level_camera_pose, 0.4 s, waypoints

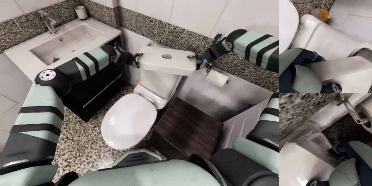R 303 463 531, -69 47 55, 46 87 -17, 47, tips 14 9 105, 18 71 105, 4 68 105, -10 67 102. L 10 460 563, 71 9 70, 11 -99 2, 41, tips 13 -18 104, 17 -72 105, 3 -71 105, -11 -71 102. Camera 1282, 0 84 55, 100 0 0
R576616383431547555546587483047t500500500i500500500m500500500r500500500 L502615391571509570511401502041t500500500i500500500m500500500r500500500

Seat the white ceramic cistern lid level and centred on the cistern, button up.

R575617383432548555548586484033t497541486i499473494m500488497r500494499 L503615392571507570509400500026t498467486i500529494m501519495r500505500
